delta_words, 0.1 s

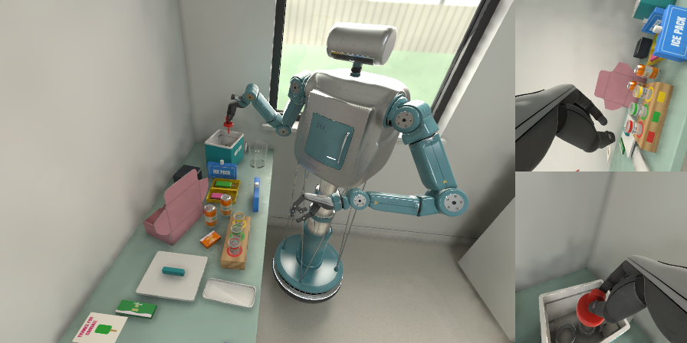R -143 529 1272, -37 92 -15, -39 0 92, 0, tips 15 35 124, 16 55 125, 7 45 62. L 169 629 624, -63 71 -30, 75 48 -45, 6, tips 15 -32 124, 16 -62 125, 6 -44 74. Base. Camera 837, 2 57 82, 100 -4 0

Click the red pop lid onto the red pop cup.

R left 14 up 1 near 54 tipnear 1 ccw 8 close 1t503526489i505474486m500500500 L right 0 open 1t500500500i500500500m500501500 B500500500
